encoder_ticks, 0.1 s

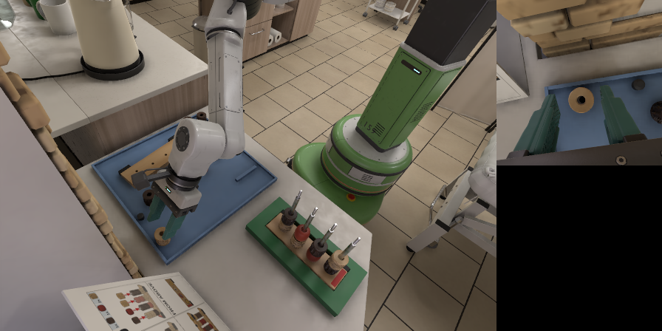R joints 17 81 -125 81 50 -40 -104, 984 184 797, 47 14 -87, 28 -96 -1, 48. Torso joints 432. Base. Camera 1004 497 1366, -38 -52 -77, -88 47 11
2245,2975,622,2968,2615,1592,870,48,432,0,0,2048

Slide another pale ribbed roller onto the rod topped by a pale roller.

2240,2973,624,2956,2621,1595,862,48,431,0,0,2048
